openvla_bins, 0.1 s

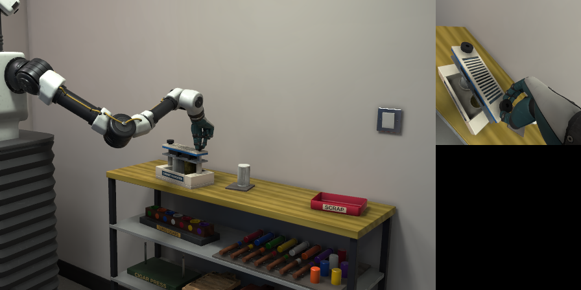R -75 4 2103, -1 98 18, 38 -17 91, 23, tips 15 27 124, 24 64 126, 6 65 125, -10 40 60, -21 40 54. Base. Camera 567, 2 -98 -19

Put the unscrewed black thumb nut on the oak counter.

128 128 128 127 103 123 21 128 128 128 128 128 128 128 128 128 128 128 128 128 128 128 128 128 128
